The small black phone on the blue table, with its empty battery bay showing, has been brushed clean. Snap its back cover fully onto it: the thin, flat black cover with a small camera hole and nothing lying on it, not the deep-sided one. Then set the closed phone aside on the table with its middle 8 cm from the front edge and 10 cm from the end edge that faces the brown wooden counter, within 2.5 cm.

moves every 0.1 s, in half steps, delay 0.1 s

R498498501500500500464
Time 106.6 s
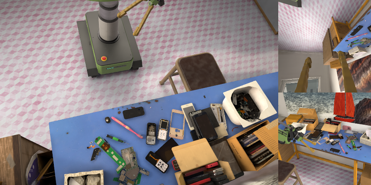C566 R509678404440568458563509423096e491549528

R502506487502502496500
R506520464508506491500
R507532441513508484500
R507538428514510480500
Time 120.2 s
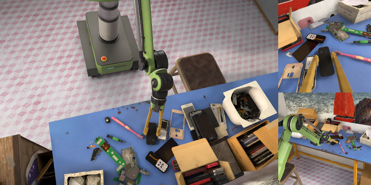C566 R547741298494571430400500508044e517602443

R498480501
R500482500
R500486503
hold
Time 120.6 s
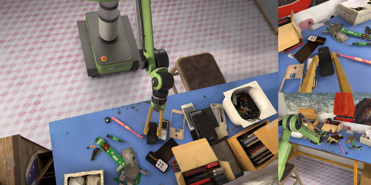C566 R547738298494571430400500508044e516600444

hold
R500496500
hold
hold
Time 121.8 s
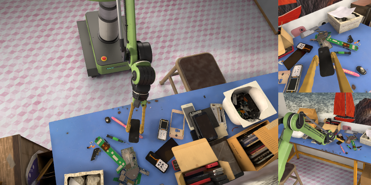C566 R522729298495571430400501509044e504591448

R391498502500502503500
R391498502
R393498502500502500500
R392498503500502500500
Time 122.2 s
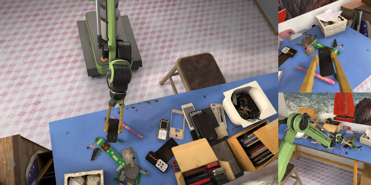C566 R498729298494571430400500509044e493589448

R391498502
R392500503498502501500
R393500502
R396502502500502500500
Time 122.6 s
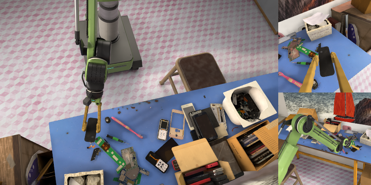C566 R474730298493571430401500510044e481589448

R412514502
R430528502
R456540501500502503500
R477542501
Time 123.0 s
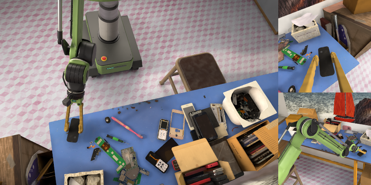C566 R456735298493571430401500511044e472592446

R491534502
R496524501
R498512501
hold
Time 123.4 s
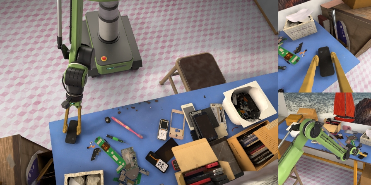C566 R454741298492571430401500511044e470597442

hold
R498504501502500499521
hold
hold
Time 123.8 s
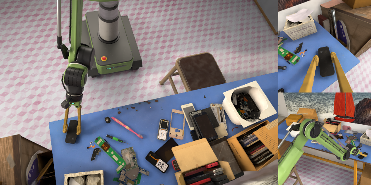C566 R454742298492571430401500511044e470598442

hold
hold
hold
hold
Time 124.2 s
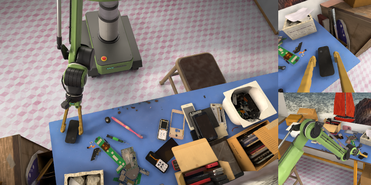C566 R454742298492571430401500511065e470598441

hold
R500490503
R501476504
R501462510
R500452518
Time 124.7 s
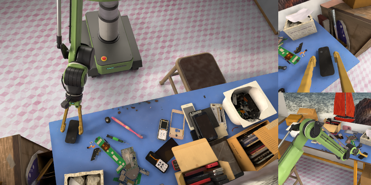C566 R454740299492571430401500511065e470596443

R502446530
R504442541
R505444546
R504452544
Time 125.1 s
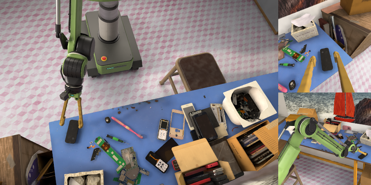C566 R455729305492571430401500511065e471587451

R504460539
R503466531
R501476523
hold
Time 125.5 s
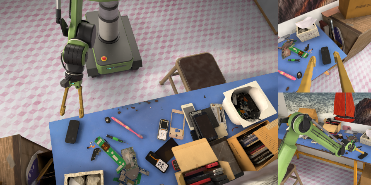C566 R456720313492571430401500511065e472578459

hold
hold
R500496503
hold
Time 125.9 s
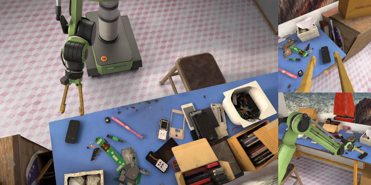C566 R456719314492571430401500511065e472577461

hold
hold
hold
hold
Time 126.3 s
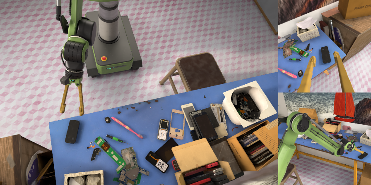C566 R456719314492571430401500511065e472577461

hold
hold
hold
hold
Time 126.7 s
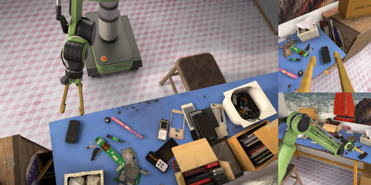C566 R456719314492571430401500511065e472577461

done
